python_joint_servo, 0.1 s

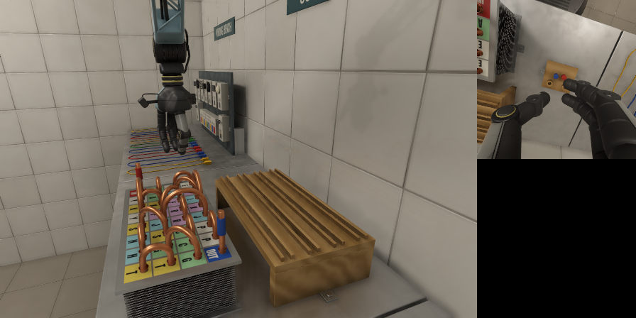R joints 24 87 52 107 -100 53 -17, 599 186 156, 0 0 -100, -22 97 0, 21, tips 0 -24 175, 30 21 178, 0 20 178, -30 122 160. Torso joints 930. Camera 512 -628 382, 31 89 -32, 94 -33 -2
arm.servo_j([0.417, 1.521, 0.903, 1.875, -1.742, 0.925, -0.299])
arm.gripper.move(0.021)
arm.move_thumb(0.000, -0.024, 0.175)
arm.move_index(0.030, 0.021, 0.178)
arm.move_middle(0.000, 0.020, 0.178)
arm.move_ring(-0.030, 0.122, 0.160)
torso.move(0.930)

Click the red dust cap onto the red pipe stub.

arm.servo_j([0.370, 1.565, 0.884, 1.827, -1.779, 0.914, -0.336])
arm.gripper.move(0.023)
arm.move_thumb(0.000, -0.025, 0.176)
arm.move_index(0.030, 0.022, 0.178)
arm.move_middle(0.000, 0.022, 0.178)
arm.move_ring(-0.030, 0.125, 0.156)
